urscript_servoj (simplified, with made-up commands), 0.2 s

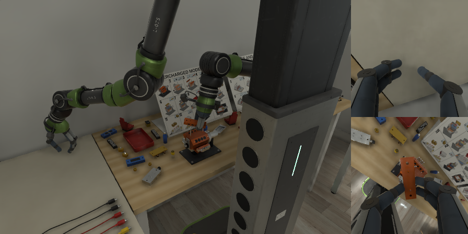R joints -90 -7 114 6 -88 125, 133 137 980, 44 -10 -89, 70 -59 40, 15, tips 0 -16 144, 12 17 146, -12 17 146. L joints 44 14 65 -18 -42 -152, 443 605 837, -1 -1 -100, 46 89 -1, 30, tips 0 25 145, 12 -23 146, -12 -23 146. Torso joints 782. Base. Camera -474 544 1421, 77 -40 -50, -47 -88 -3
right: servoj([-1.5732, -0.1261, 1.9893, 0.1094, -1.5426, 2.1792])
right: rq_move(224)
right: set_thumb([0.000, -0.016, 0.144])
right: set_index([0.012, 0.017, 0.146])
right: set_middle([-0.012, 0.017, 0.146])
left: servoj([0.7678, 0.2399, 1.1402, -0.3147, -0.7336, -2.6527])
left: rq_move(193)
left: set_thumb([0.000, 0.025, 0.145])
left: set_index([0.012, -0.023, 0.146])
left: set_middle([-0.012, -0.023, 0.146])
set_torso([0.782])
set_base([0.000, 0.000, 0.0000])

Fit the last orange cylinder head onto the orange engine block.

right: servoj([-1.5595, -0.1114, 1.9715, 0.1168, -1.5454, 2.1671])
right: rq_move(254)
right: set_thumb([0.000, 0.010, 0.130])
right: set_index([0.012, -0.006, 0.135])
right: set_middle([-0.012, -0.008, 0.135])
left: servoj([0.7697, 0.2656, 1.0905, -0.3180, -0.7152, -2.6474])
left: rq_move(194)
left: set_index([0.012, -0.022, 0.146])
set_base([-0.017, -0.024, 0.0254])
